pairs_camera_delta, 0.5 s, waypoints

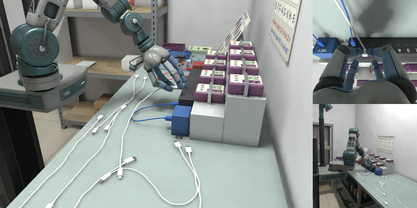R 63 -73 1013, 57 79 22, 72 -62 31, 46, tips 0 -20 157, 20 0 157, 0 44 167, -42 0 167. Base. Camera 1276, -1 -90 -44

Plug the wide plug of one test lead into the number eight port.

position x=-13 y=+2 z=+5 rotation rx=-0.2 ry=+0.5 rz=-0.5 grip=-8 thumb thumb_x=+0 thumb_y=+12 thumb_z=-5 index index_x=-21 index_y=+0 index_z=-12 middle middle_x=+0 middle_y=+8 middle_z=+0 ring ring_x=-8 ring_y=+0 ring_z=+0 | base forward=+0 left=+0 turn_left=+0.0
